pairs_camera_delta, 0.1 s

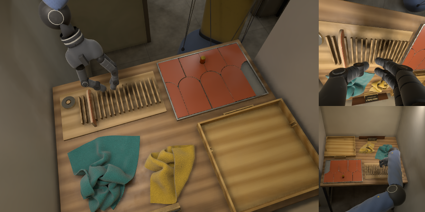R -186 -75 706, 32 63 71, 91 -40 -6, 14, tips 0 -19 176, 15 18 178, -15 18 178. Base. Camera 711, -3 -43 -90

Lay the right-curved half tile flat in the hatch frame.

position x=-43 y=+25 z=-2 rotation rx=-1.8 ry=-1.7 rz=+3.1 grip=+1 thumb thumb_x=+0 thumb_y=+0 thumb_z=+0 index index_x=+0 index_y=+1 index_z=-1 middle middle_x=+0 middle_y=+0 middle_z=+0 | base forward=+0 left=+0 turn_left=+0.0
